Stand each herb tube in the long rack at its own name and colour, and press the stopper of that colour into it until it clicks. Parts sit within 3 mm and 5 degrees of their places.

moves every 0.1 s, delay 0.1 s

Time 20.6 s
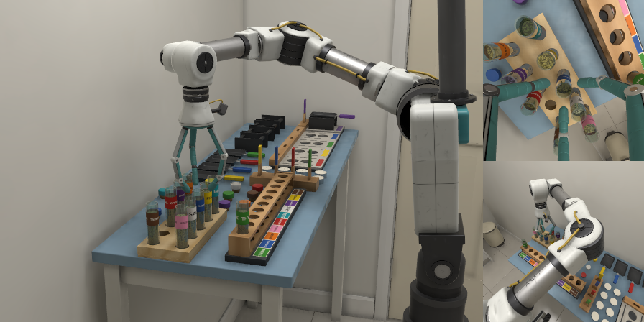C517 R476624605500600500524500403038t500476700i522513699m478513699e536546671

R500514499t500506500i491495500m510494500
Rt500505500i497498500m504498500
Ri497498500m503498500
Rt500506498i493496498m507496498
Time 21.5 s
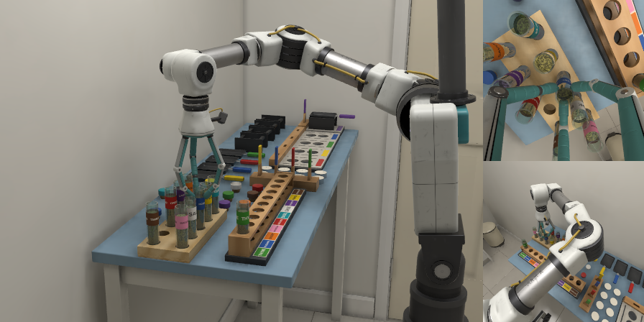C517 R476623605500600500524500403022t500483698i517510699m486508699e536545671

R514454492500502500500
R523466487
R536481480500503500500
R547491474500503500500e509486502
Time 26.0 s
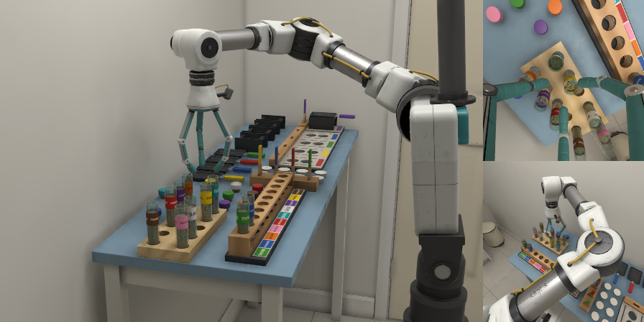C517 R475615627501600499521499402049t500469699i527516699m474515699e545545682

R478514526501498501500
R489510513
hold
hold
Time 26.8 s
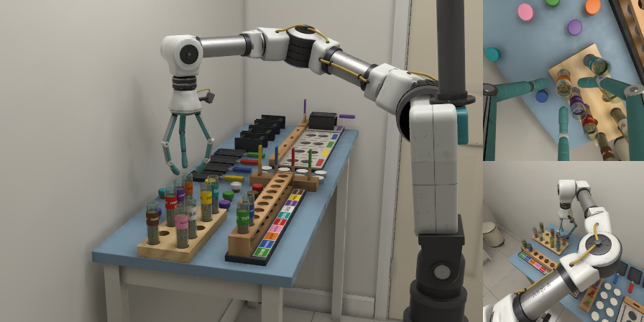C517 R467619636500600500523500403049t500469699i527516699m474515699e544548682

R500511498t500504500i496498500m504497500
R500522498t500510500i491495500m509495500
R500523498t500511500i490494500m510494500
R500514498t500501500i499500500m501500500
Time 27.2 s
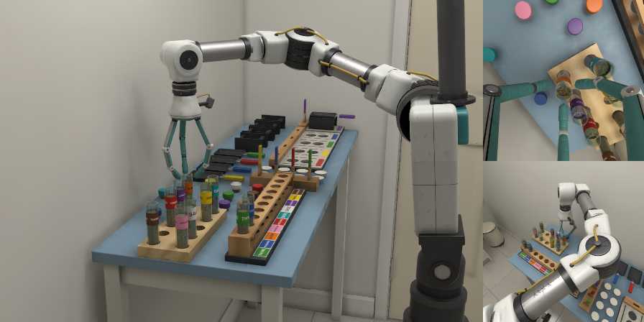C517 R467625636500600500523500403028t500479699i518510699m482510699e543550682

Rt500504499i494496498m506496498
Rt500501500i498499500m502499500
R501499499t500503501i497498501
R501498499t500500501i499500500m501500500
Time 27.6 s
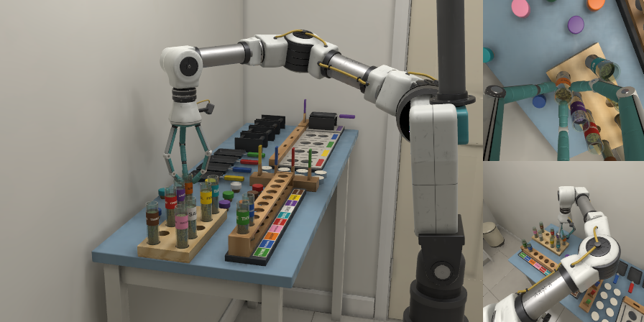C517 R467626636500600500523500403026t500480699i517510700m484509699e543551683

R501490499t500506498i491495497m509495497
R501479499t500513495i483490493m517490493
R501460499t500514495i481489493m519489493
R501445498
R502434497i482490493
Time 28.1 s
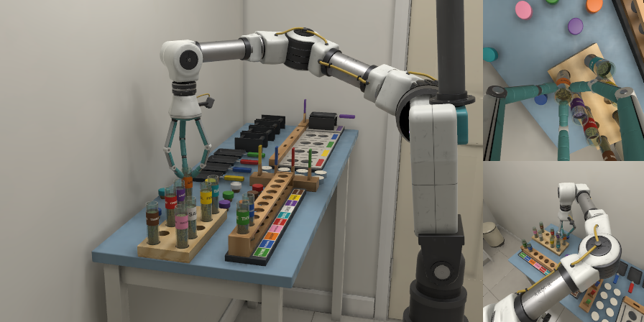C517 R467618636500600500523500403022t500482698i515509699m486509698e544546682

R505433494
R517442484
R530455474e511477498
R542473463500501500500e514481503
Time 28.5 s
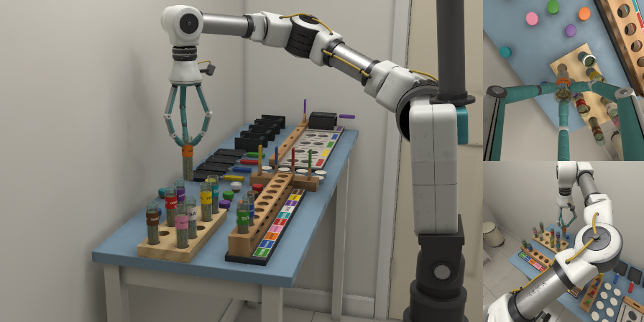C517 R472595632500600500523500403022t500482698i515509699m486509698e546537679

R549486458500502500500
R552496454
R553500454
R553505454500501499500
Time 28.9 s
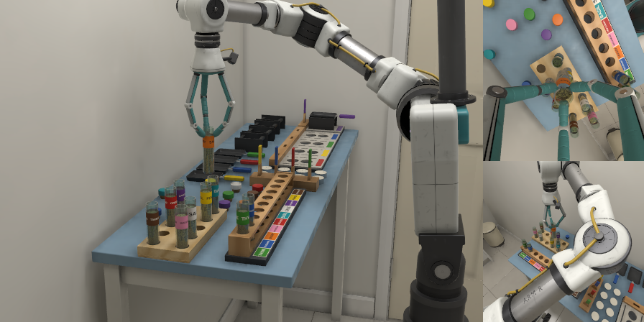C517 R486592619499600500522500402022t500482698i515509699m486509698e551533680

R552511455500502499500
R547523459
R540533465e496505500
R527536476499501499500e495508501
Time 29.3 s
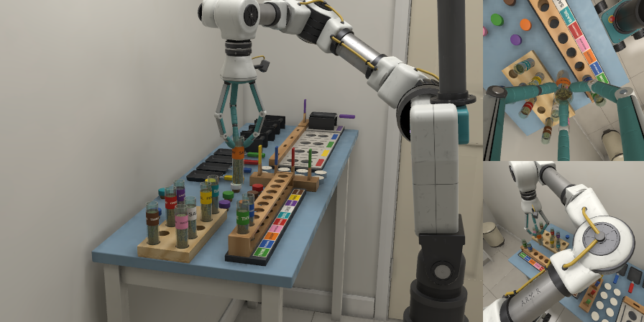C517 R504598605499600501520501402022t500482698i515509699m486509698e550532680

R515530487
R506519494
R502509498500501500500
R501502499500501500500
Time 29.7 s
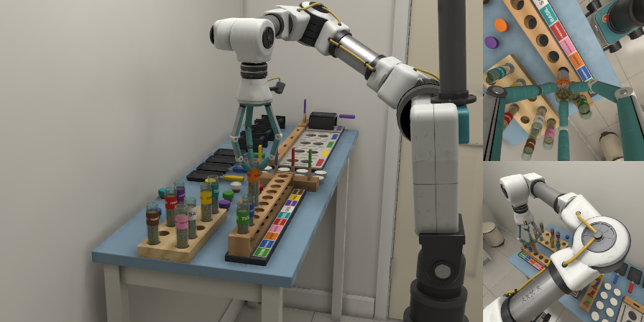C517 R509608601500600500519500402022t500482698i515509699m486509698e549534680

hold
hold
R501503499
R501508498
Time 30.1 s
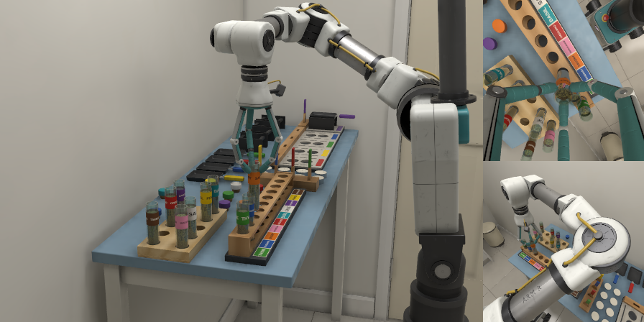C517 R509608601500600500518500402022t500482698i515509699m486509698e549534680

R501512498
R500514499
R501519499
R501525499
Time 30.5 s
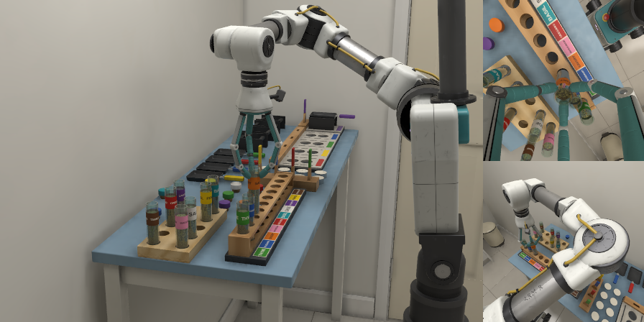C517 R509612601500600500518500402022t500482698i515509699m486509698e548536680

R501526498
R500524499
R501518499
R501512498
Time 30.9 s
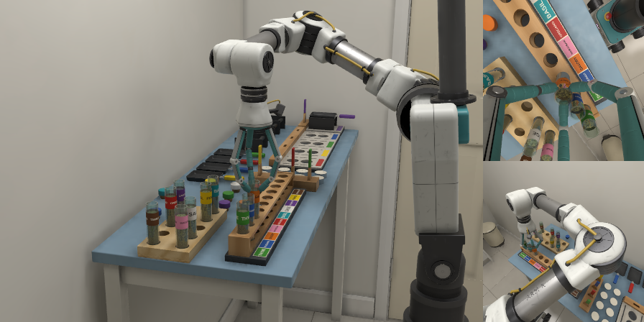C517 R509622601500600500518500402022t500482698i515509699m486509698e546540681

R501506499m517489493
hold
hold
hold
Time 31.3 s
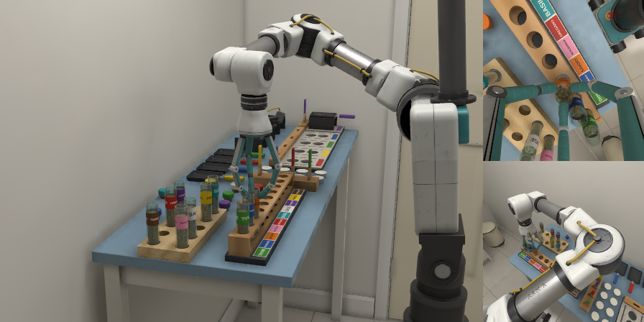C517 R509624601500600500518500402022t500482698i515509699m485508698e546541681

R501499498t500506498i491495497m509494497
R501498498t500499500i500500501m500500501
Ri501500500m499501500
Rt500499500i501501500m499501500
Rt500498500i501501499m499501499
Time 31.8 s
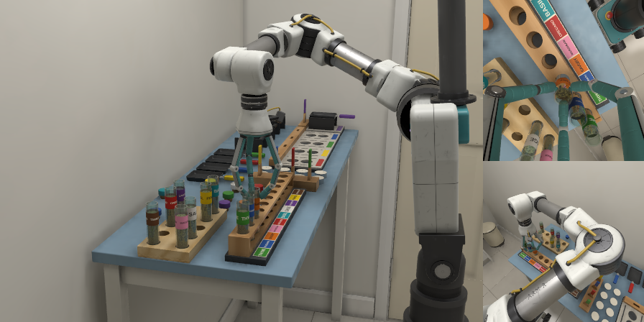C517 R509623601500600500518500402026t500480698i517510699m483510699e546541681

R500497499t500498500i502501500m498501500
R499490498t500491500i508505500m492505500
R496481497t500491501i509505501m491505501
R485472491500499500500t500493501m493504501
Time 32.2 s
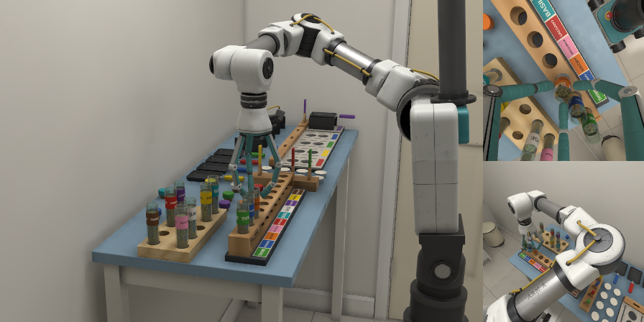C517 R509621600500600500518500402042t500472699i524514699m477514699e546540680

R472469483i503502500m496502500
R457476475500498500500m498501500
R447487470
R442495468500498500500i501500500
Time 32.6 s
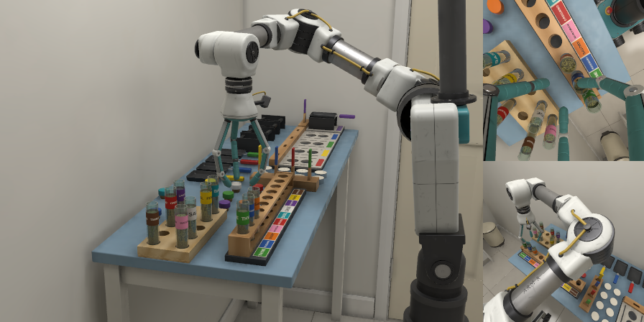C517 R496613594501600500520500402049t500469699i527516699m473516699e540537670

R441500467500498501500t500499500
R442505468
R446510470500498501500
R458515477
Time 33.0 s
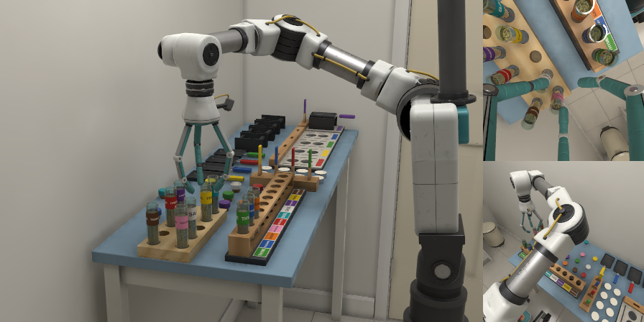C517 R476614583501600500522499403050t500468699i527515699m473516699e529541654

R473517485500498501500
R488512493
hold
hold
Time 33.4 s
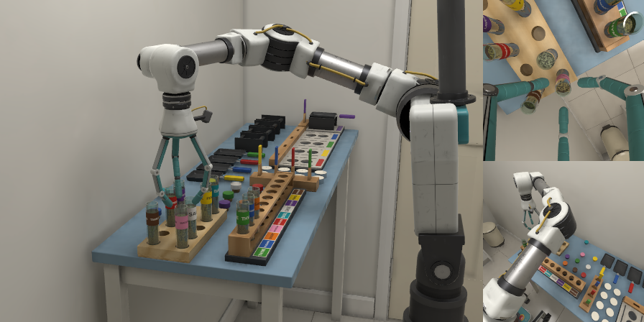C517 R469619579501600500524499403050t500468699i527515699m473516699e526545648

hold
hold
R500512498t500503500i498499500m502499500e499503500
R500523498t500508500i493496500m507496500e496508501
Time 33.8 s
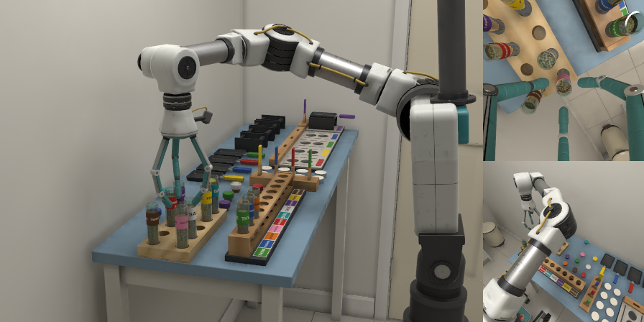C517 R469620579500600500524500403049t500469699i527515699m473516699e526545648

R501523498t500512500i490494500m510494500e497510500
R501514499t500511500i490494500m510494500
Rt500504499i495497499m505497499
Rt500501500i499500500m501499500
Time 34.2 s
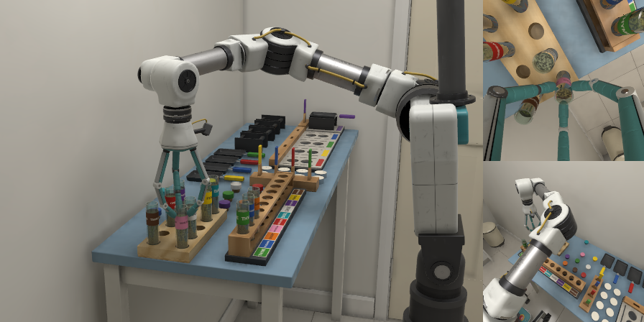C517 R469626579500600500524500403025t500481699i517509699m484509699e525547648

Rt500505499i495497499m505497499
R500499499t500511497i487493496m513493496
R501491499t500516494i480488492m520488492
R501480498t500516495i479488492m520488492
R501462498m520488492
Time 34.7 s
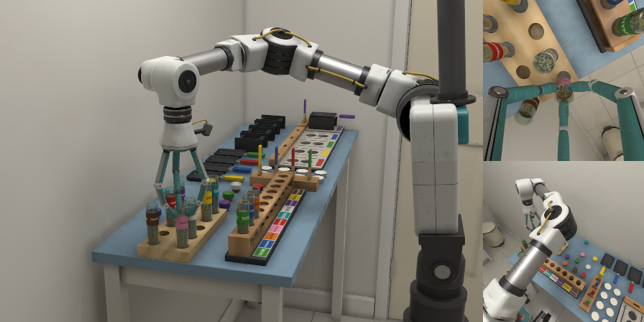C517 R469625579500600500524500403022t500484698i515509699m485509699e525546648

R502447499
R505437502
R509434505
R518437511500501500500
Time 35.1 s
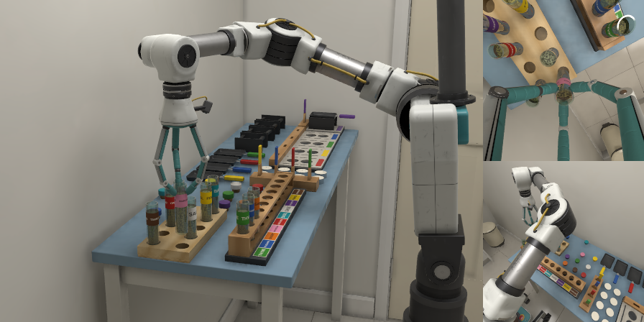C517 R470605580500600500524499403021t500484699i515509699m485509699e529537647

R527445518
R539462526501501500500
R548478533501501500500
R554491537
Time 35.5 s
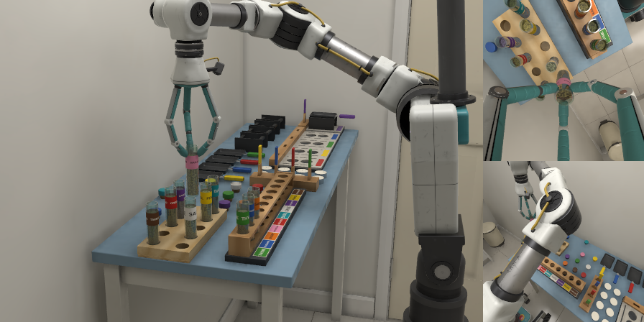C517 R479590587500600500523500403021t500484699i515509699m485509699e537529657

R555497539500502500500
R556499539
R555500537t500514495i481487491m521489491
R550505533500501499500
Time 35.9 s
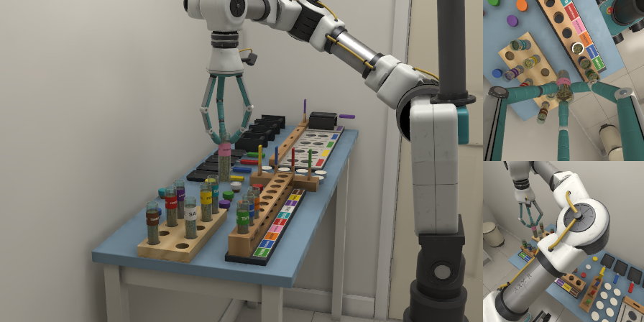C517 R497589601498600500521500402021t500484699i515509699m485509699e549529676

R543513528e531509537
R530530520501501498500e520513528
R519544512
R509545504500501499500
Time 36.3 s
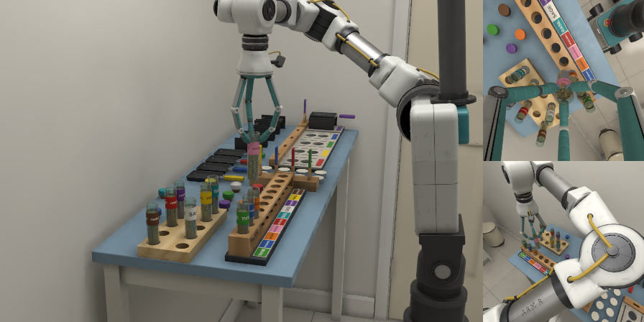C517 R511598611499600500520500402021t500483698i516508699m486509699e557533687

R504536501
R502520499500501500500
Ri479489492m519488492
hold
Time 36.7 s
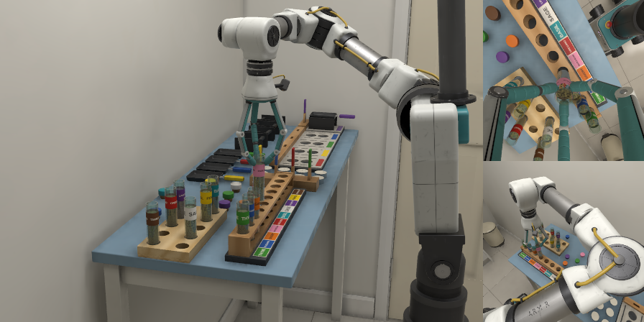C517 R512608612500600500519500402021t500483698i516508699m486509699e556537688

hold
hold
R500503500
R500508500
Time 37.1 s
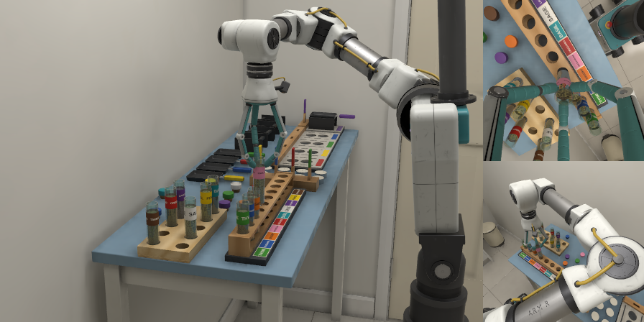C517 R512608612500600500519500402021t500483698i515509699m485509699e556537688

R500512500
R500515499
R501519499
R501525499
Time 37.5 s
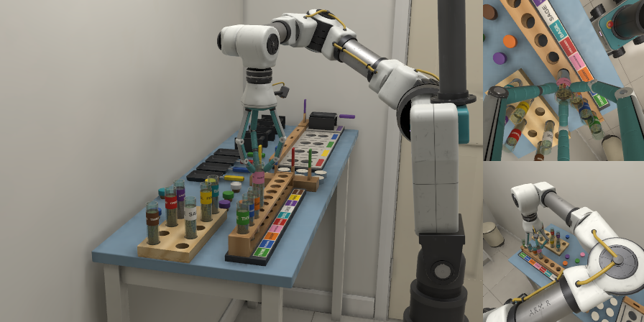C517 R512612612500600500519500402021t500483698i515509699m485509699e555539689

R501526499
R501524498
R501518499
R501512498
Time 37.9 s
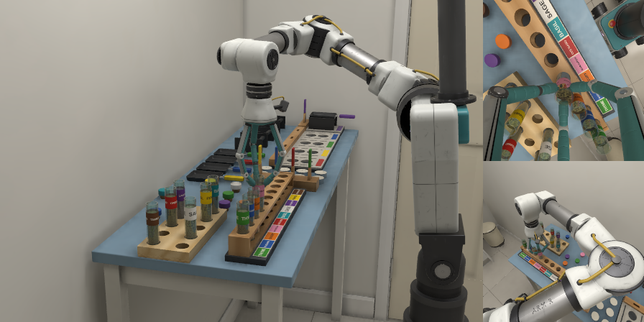C517 R512622612500600500519500402021t500483698i515509699m485509699e554543690

Rt500514496i480487492m520489492
hold
R501500499
hold
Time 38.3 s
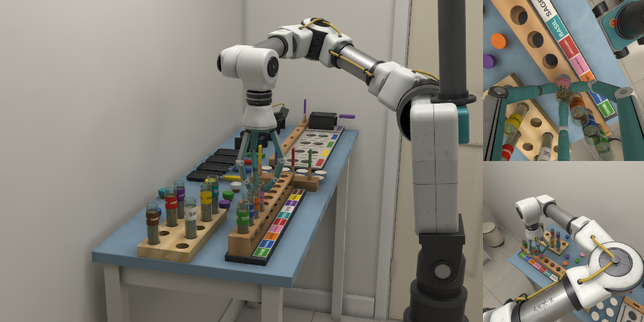C517 R512623612500600500519500402021t500483699i515508699m485509699e554544690

hold
Rt500507498i490494497m510494497
R501499499t500501500i500500501m500500501
Rt500499500i501500500m499500500
Rt500498500i501501500m499501500
Ri501501499m499501499
R500498498t500498500i502501500m498501500
R500491498t500492500i507504500m493504500
R498482498t500489500i509505500m491505500
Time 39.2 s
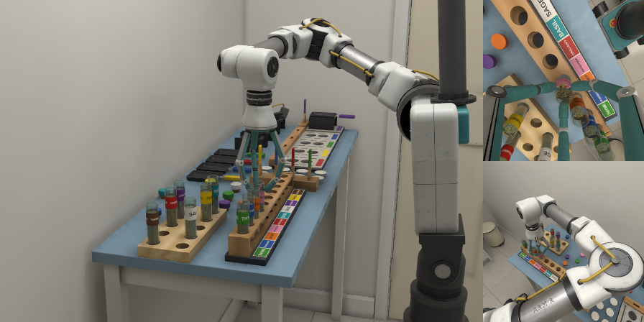C517 R512623612500600500519500402029t500479699i519510699m482511699e554544690

R488473498
R474470498m496502500e495489490
R457476498500499500500e486492483
R445485497e480496479
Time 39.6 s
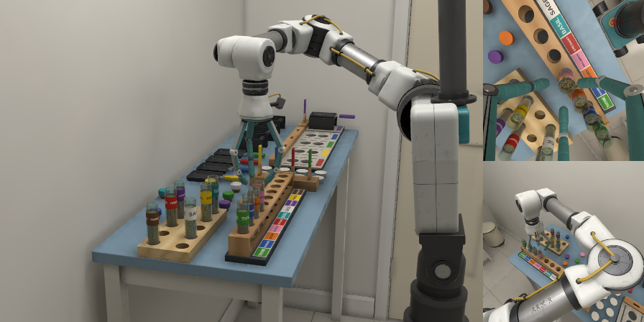C517 R504614612500600500519500402049t500469699i527515699m473515699e552540686

R439493497500498500500
R437498497
R436500498
R437502497500499501500
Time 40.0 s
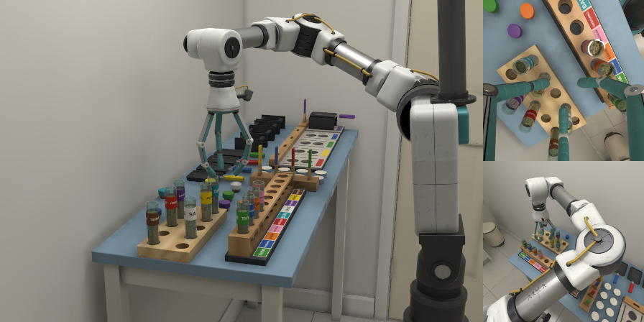C517 R483613611501600500521499402049t500469699i527515699m473515699e542541677

R439506497501498501500
R443510497
R457514498
R473515498500499502500
